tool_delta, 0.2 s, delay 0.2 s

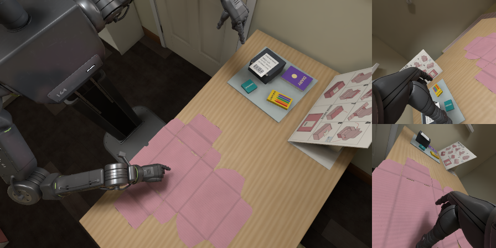R -183 816 109, 0 100 0, 98 0 21, 61, tips 13 -11 103, 13 89 104, 5 37 63, -8 34 55, -18 33 50. L 104 529 513, -4 100 -3, -73 -1 68, 61, tips 13 11 103, 13 -89 104, 5 -37 63, -8 -34 56, -18 -33 50. Base. Camera 1669, -8 93 35, 100 8 0

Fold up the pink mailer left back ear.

R500500500500500500501t500500500i501500500m500500500r500500501l500500500 L469480595498517511499t500500500i500500500m500501501r500500500l500500500 B500500500
